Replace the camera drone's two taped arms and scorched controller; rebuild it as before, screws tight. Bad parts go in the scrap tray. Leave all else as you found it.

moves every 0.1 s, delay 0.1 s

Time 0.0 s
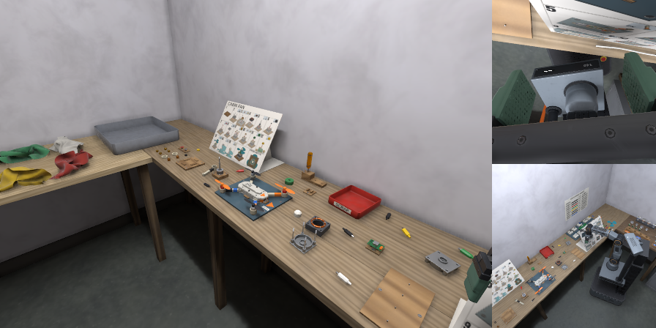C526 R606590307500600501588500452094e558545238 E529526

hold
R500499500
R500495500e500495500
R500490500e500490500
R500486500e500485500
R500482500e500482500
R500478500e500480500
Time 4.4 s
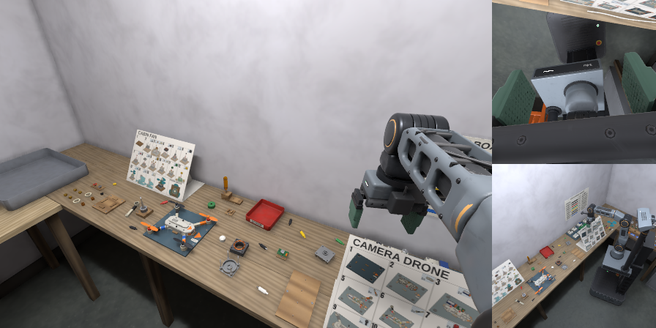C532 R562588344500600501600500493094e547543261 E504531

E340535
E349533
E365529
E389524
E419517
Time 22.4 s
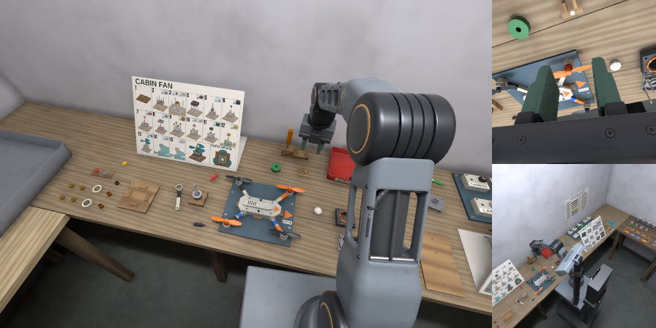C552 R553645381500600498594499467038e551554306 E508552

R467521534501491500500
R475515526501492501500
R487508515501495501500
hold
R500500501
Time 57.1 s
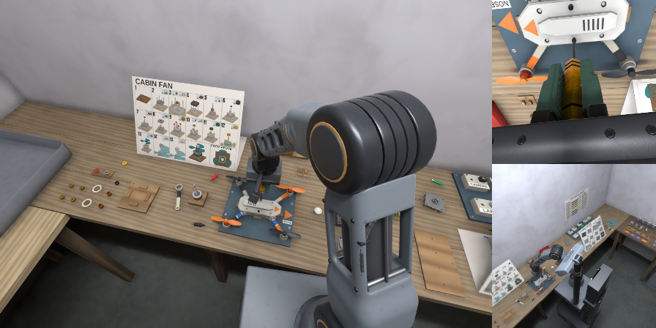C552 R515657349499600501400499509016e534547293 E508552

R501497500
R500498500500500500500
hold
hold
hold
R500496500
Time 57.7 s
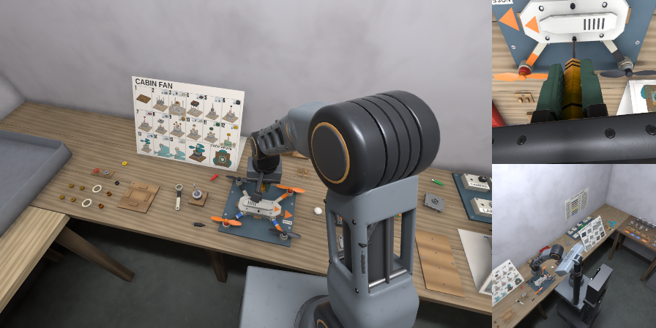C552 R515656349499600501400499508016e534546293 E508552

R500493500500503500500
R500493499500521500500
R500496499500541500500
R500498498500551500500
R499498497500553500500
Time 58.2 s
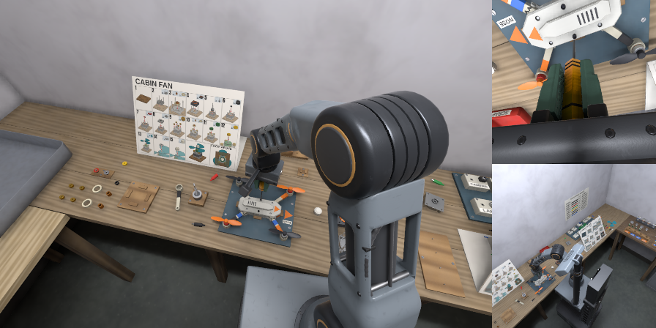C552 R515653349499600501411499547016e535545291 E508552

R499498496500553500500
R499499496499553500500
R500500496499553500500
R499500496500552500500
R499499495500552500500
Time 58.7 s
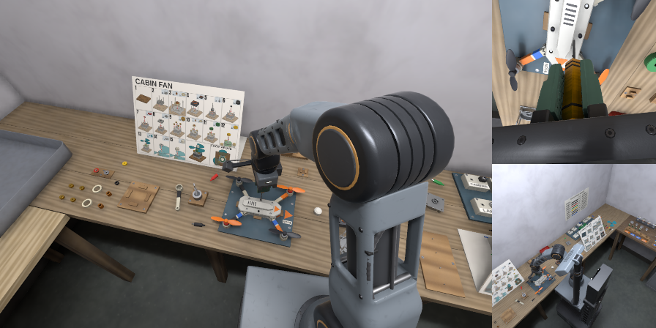C552 R514653347500600501490499600016e535544290 E508552

R499499495500553500500
R499500495500553500500
R499500496500553500500
R499500496500553500500
R499500496500553500500
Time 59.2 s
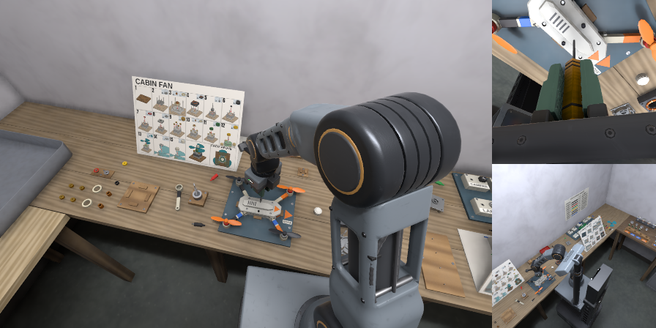C552 R514653344500600501577500563016e535544288 E508552

R499501496500553501500
R500501496500553501500
R500500496500553500500
R499500496499553500500
R499500497499553500500
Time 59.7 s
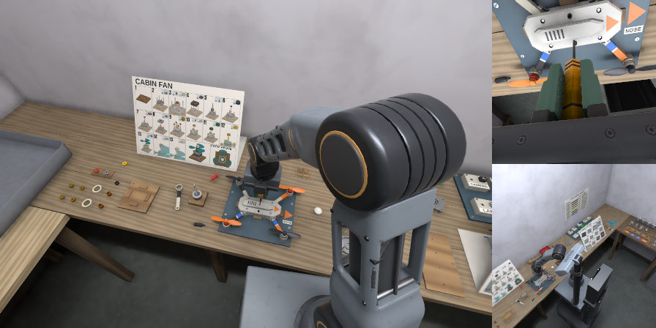C552 R513653342500600501595501470016e535543287 E508552

R500500497500553500500
R500500497500552500500
R499500497500552500500
R499500497500553500500
R500500497500553500500
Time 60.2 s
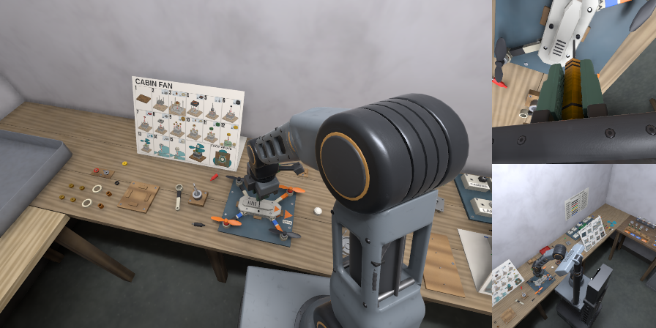C552 R513653341499600501528501404016e535543286 E508552

R500500497500553500500
R499500498500553500500
R499500498500553500500
R500500498500549500500
R500500499500531500500
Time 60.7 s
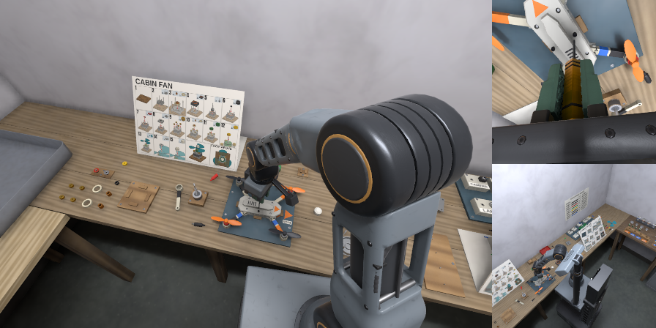C552 R513653339499600501436500423016e535542285 E508552

hold
R500500500500502500500
hold
hold
R500505500500497500500
R500510500500495500500
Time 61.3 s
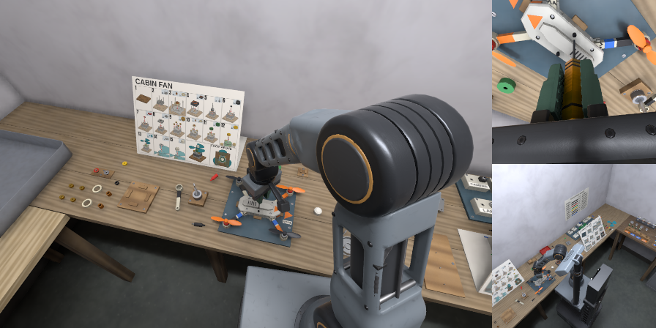C552 R513653339499600501423500437016e535542285 E508552

R500509500
R500504499
R500503499
R500504500
hold
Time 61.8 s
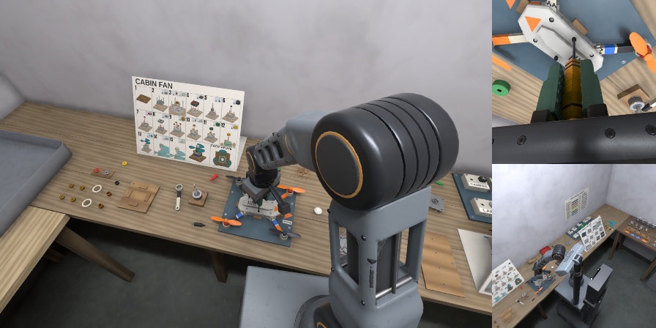C552 R512657339499600501425500433016e534544288 E508552

hold
R500500500500475500500
R500500500500451500500
R500500501500442500500
R500500501500441500500
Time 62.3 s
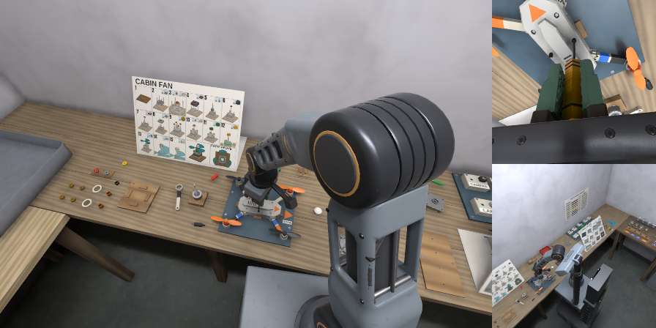C552 R513657339500600501453500412016e533544288 E508552

R500500501500440500500
R500500500500441500500
R500500500500441500500
R499500500500440500500
R499500500500440500500
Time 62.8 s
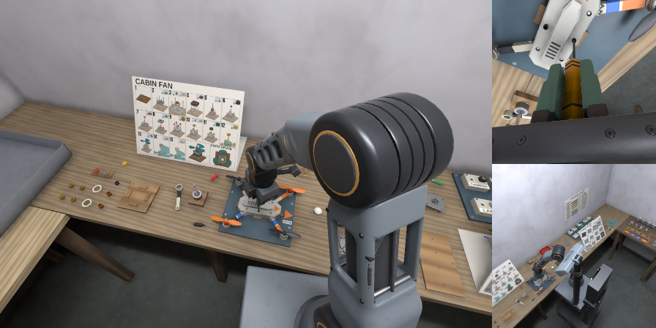C552 R512657339500600501558501418016e533544288 E508552

R499500500500441500500
R500500500500441500500
R500500500500441500500
R500500500500441500500
R500500500500441500500
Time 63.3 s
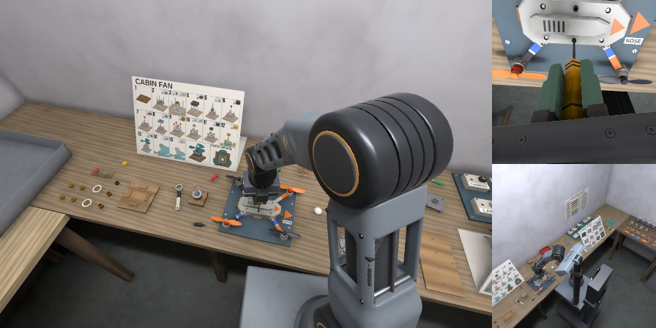C552 R512657339500600501599500515016e533544288 E508552

R500500500500441500500
R500500500500441500500
R500500500500440500500
R500500500500440500500
R500500500500441500500
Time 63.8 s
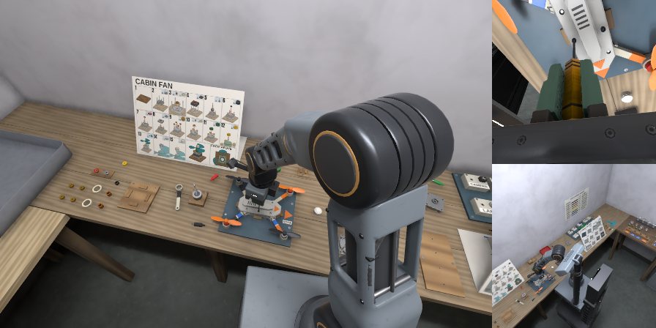C552 R512657339499600501531499595016e533544288 E508552

R500500500501441500500
R500500500501441500500
R500500500500441500500
R500500500500441500500
R500500500501441501500
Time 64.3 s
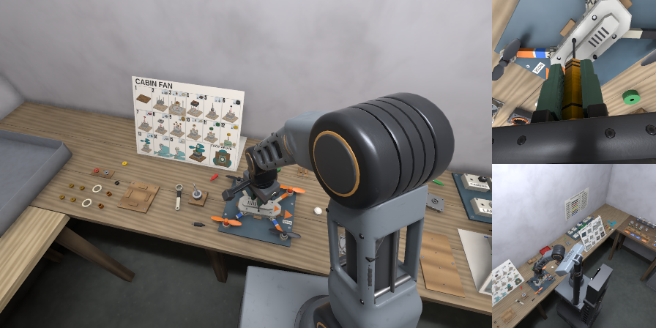C552 R512657339500600501429499571016e533544288 E508552

R500500500501441501500
R500500500500446500500
R500498500500470500500
R500496500500499500500
R500496500500529501500
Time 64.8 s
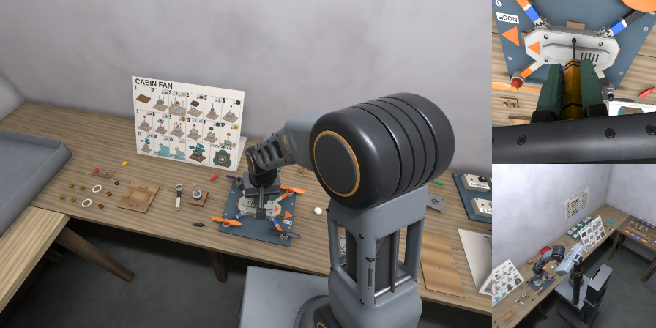C552 R512657339499600501401500486016e534544288 E508552

R500498500500549500500
R500499500500558500500
R499500500500559500500
R500500500499559500500
R500500500499559500500
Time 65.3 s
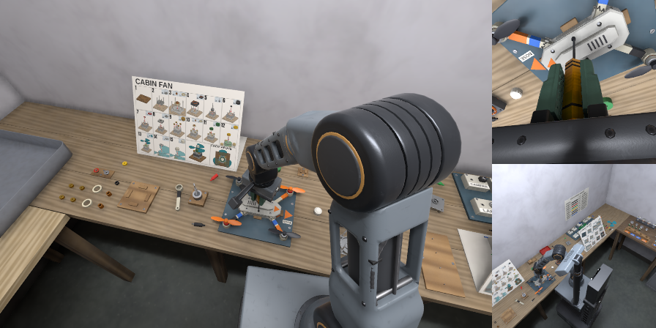C552 R512656339499600501423498564016e534543287 E508552

R500500500500559500500
R500500500500559500500
R500500501500559500500
R500500501500559500500
R500500500500559500500
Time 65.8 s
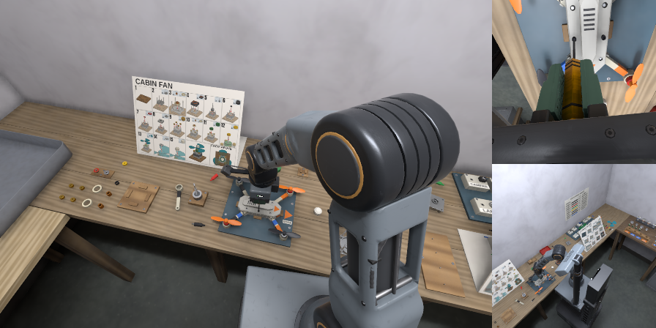C552 R512656339499600501522499597016e534543287 E508552

R500500500500560500500
R500500500499560500500
R500500500499559500500
R500499500500559500500
R501499500500560500500
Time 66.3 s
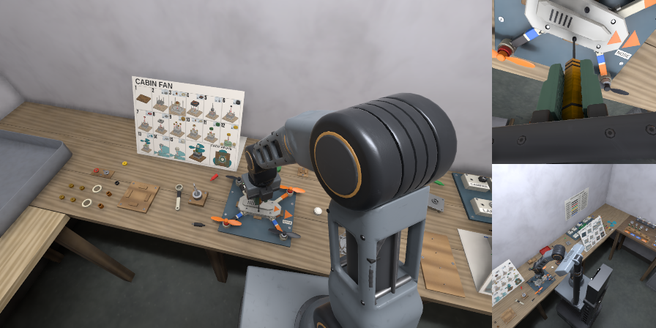C552 R512656339500600500597500524016e534544287 E508552

R501500500500559500500
R501500500500559500500
R500500500500559500500
R500500500500560500500
R500500500500560500500
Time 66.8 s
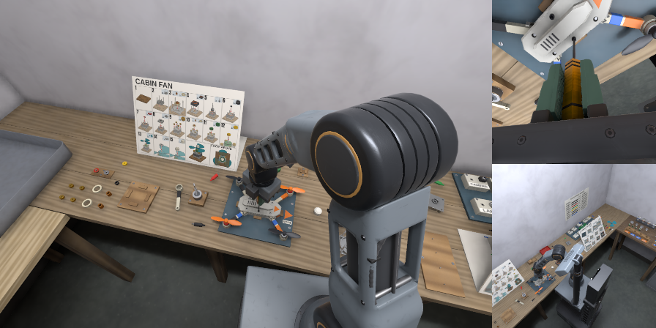C552 R512656339500600500565500424016e534544287 E508552

R500500500500559500500
R500500499500559500500
R500501499500556500500
R500502500500535500500
R501503500
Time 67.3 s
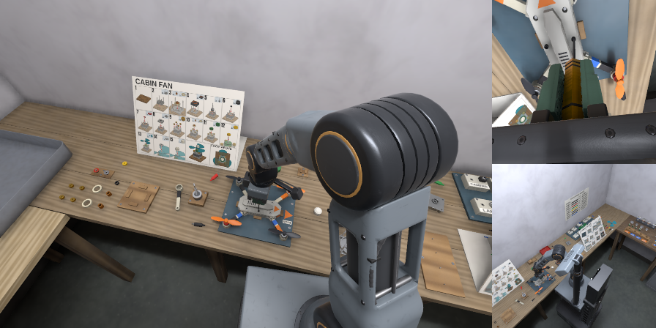C552 R512657339499600500463500407016e534544287 E508552

R500502500500502500500
R500501500
hold
hold
R500500500500477500500
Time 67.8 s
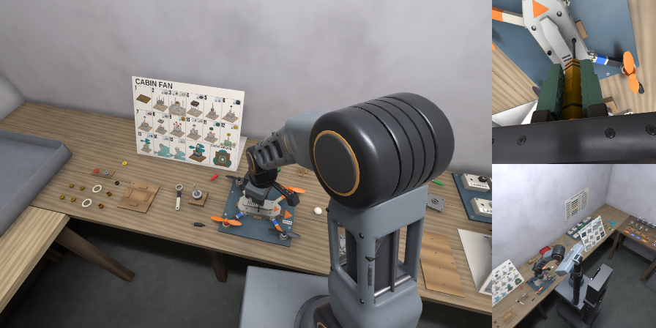C552 R512657339499600500452500412016e534544288 E508552

R500500500500454500500
R500500500500445500500
R500500500500445500500
R500500500500444500500
R500500500500444500500
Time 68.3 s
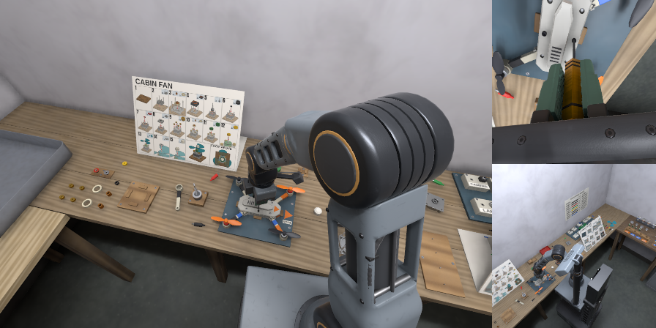C552 R512657339500600500534501406016e533544288 E508552

R500500500500444500500
R500500500500444500500
R500500500500445500500
R500500500500445500500
R500500500500444500500
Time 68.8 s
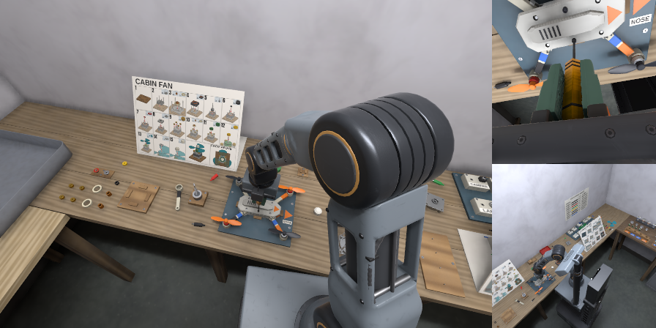C552 R512657339499600501598501482016e533544288 E508552

R500500500500444500500
R500500500500445500500
R500500500500445500500
R500500500500444499500
R500500500501444500500
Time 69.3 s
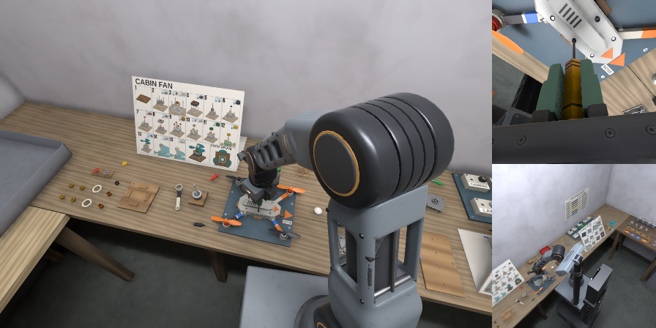C552 R512657339499600501566500575016e533544288 E508552

R500500500501444500500
R500500500500445500500
R500500499500445500500
R500500499500444500500
R500500499500444500500
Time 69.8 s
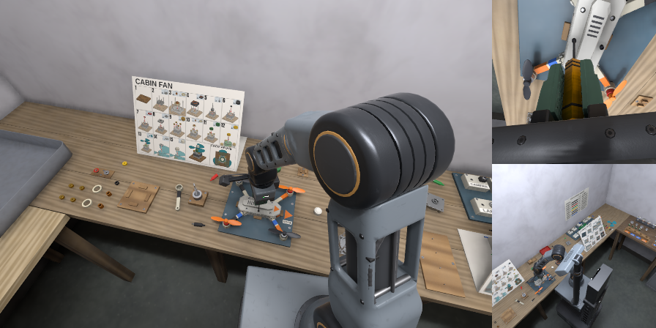C552 R512657339499600501469499595016e533544288 E508552

R500500500500444500500
R501500500500444500500
R501500500500444500500
R501500500500444500500
R501500500500449500500
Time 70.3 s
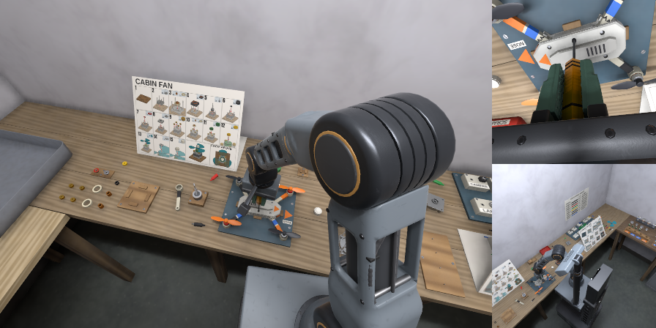C552 R512657339499600501402499521016e534544288 E508552

R500498500
R500496500500501500500
R500496500500529500500
R500498500500549500500
R500500500500557500500
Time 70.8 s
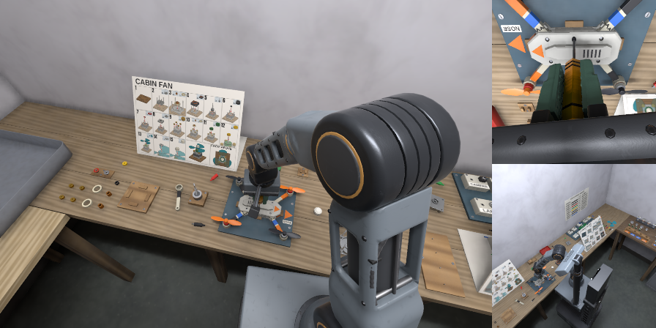C552 R512656339499600501401499515016e534543287 E508552

R499500500500558500500
R499500500500559500500
R500500500500559500500
R500500501500559500500
R500499501500559500500
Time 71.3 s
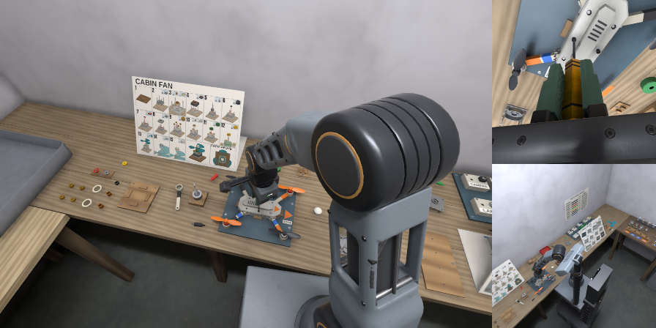C552 R512656339499600501468499595016e534543287 E508552

R500499500500559500500
R500500500500559500500
R500500500500560500500
R500500501500560500500
R500500500500559501500
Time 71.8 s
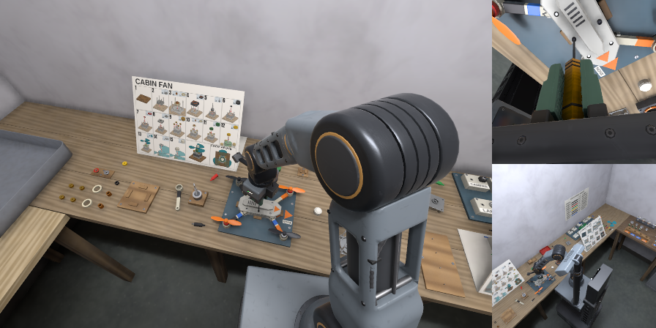C552 R512656339500600501570499571016e534543287 E508552

R501500500500559501500
R501500500500560500500
R500500500499560500500
R500500500499559500500
R501499500500559500500
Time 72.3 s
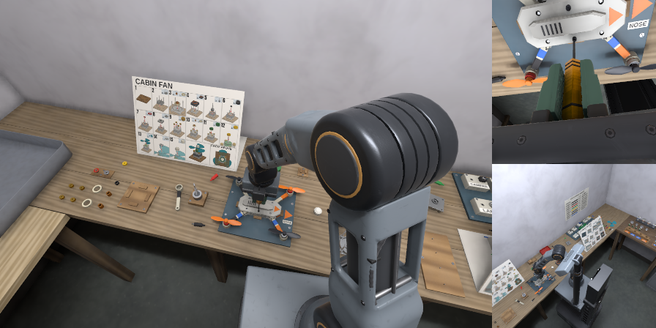C552 R512656339500600500595500469016e534543287 E508552

R501499500500559500500
R500500500500560500500
R500500500500560500500
R500500499500559500500
R500500499500559500500
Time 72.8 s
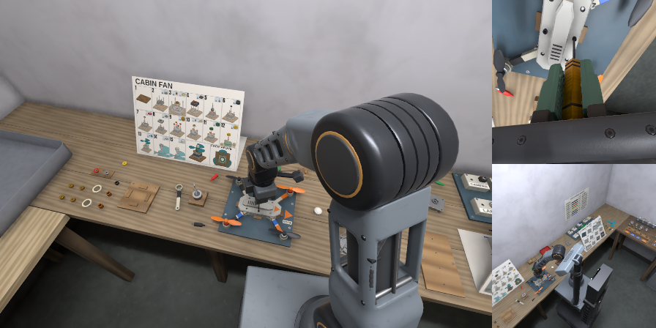C552 R512656339499600500515500401016e534543287 E508552

R500501500500555500500
R500502500500535500500
R500503500500513500500
R500503500
hold
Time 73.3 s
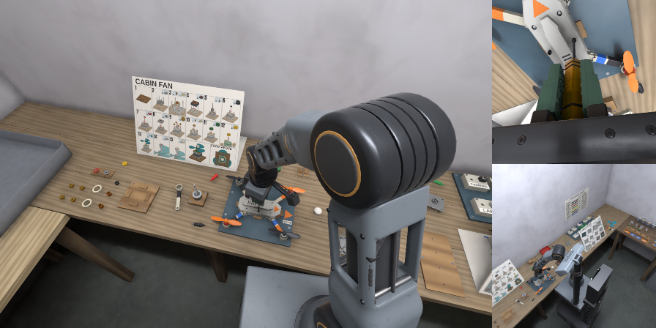C552 R512657339499600500452500412016e534544288 E508552

hold
R500500500500477500500
R500500500500454500500
R500500500500445500500
R500500500500445500500
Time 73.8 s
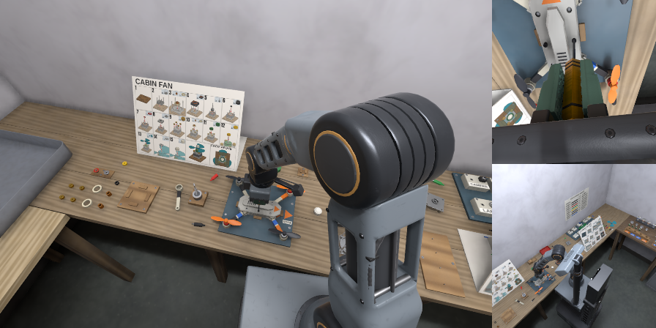C552 R512657339500600500494500400016e533544288 E508552

R500500500500444500500
R500500500500444500500
R500500500500444500500
R500500500500445500500
R500500500500445500500
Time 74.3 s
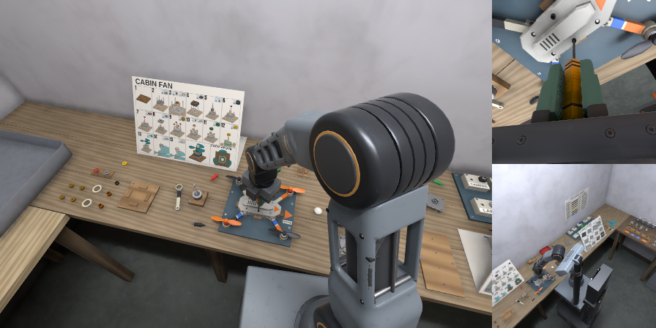C552 R512657339500600501583501444016e533544288 E508552

R500500500500445500500
R500500500500444500500
R500500500500444500500
R500500500500445500500
R500500500500445499500
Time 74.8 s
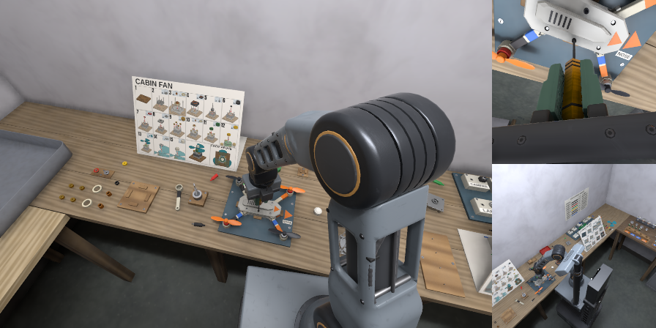C552 R512657339499600501590500543016e534544288 E508552

R500500500500444499500
R500500500500444500500
R500500500500444500500
R500500499500444500500
R500500499500444500500
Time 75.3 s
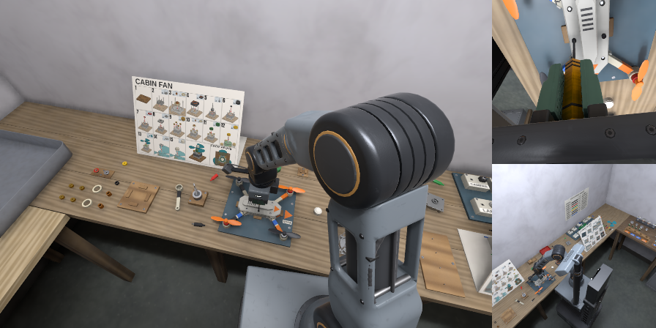C552 R512657339500600501509499600016e533544288 E508552

R500500500500445500500
R500500500500444500500
R501500500500444500500
R501500500500444501500
R501500500500445501500
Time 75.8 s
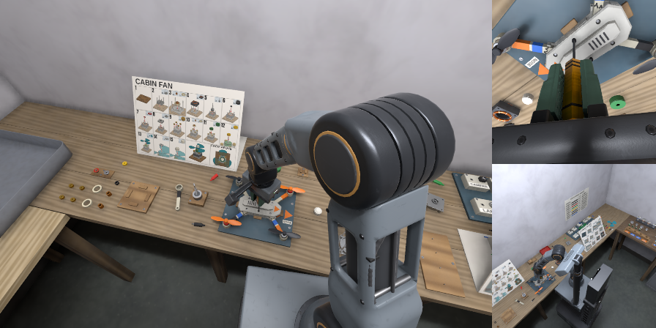C552 R512657339499600500419499558016e533544288 E508552

R500500500501445500500
R500500500501449500500
R500498500500472500500
R500496500500500500500
R500496500500529500500
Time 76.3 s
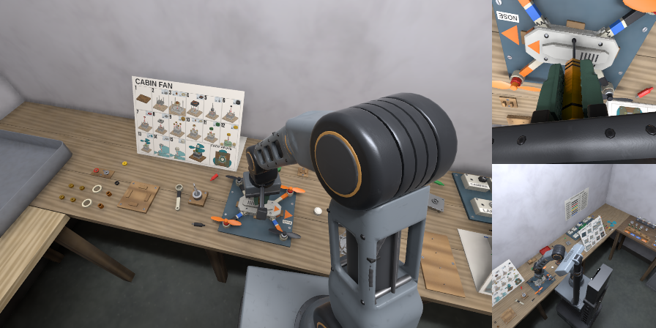C552 R512657339499600501401499487016e534544287 E508552

R500498499500549500500
R500499500500558500500
R499500500500559500500
R499500500500559500500
R500500501500559500500
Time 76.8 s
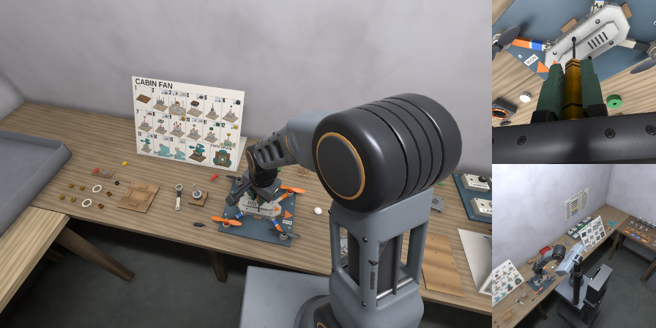C552 R512656339499600501431499572016e534543287 E508552

R500500501500559500500
R500500500499559500500
R500500500499559500500
R500500501500559500500
R500500501500559500500
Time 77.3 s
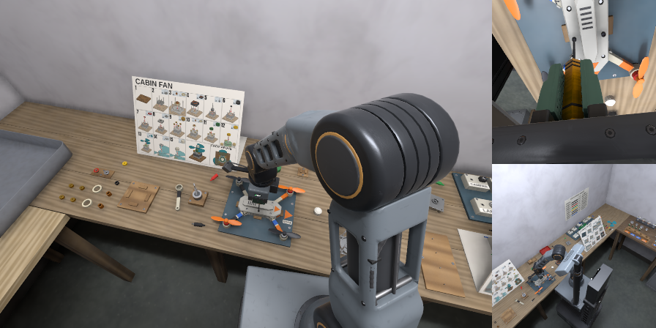C552 R512656339500600501533500594016e534543287 E508552

R500500500500560500500
R501500500500560500500
R501499500500559500500
R500499500500559500500
R500500500500559500500
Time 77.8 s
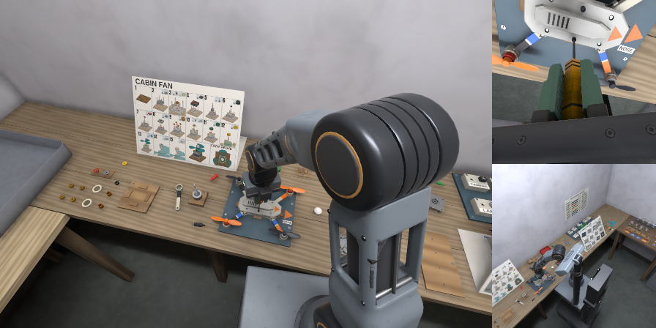C552 R512656339500600501599500513016e534543287 E508552

R500500500500560500500
R501500500500560500500
R501500500500559500500
R500500499500559500500
R500500499500559500500
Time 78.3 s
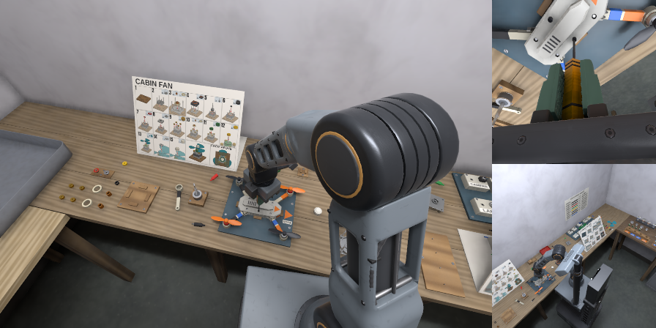C552 R513656339500600500556500417016e534543287 E508552

R500499499500559500500
R501500500500560500500
R500501500500556500500
R500503500500535500500
R500503500
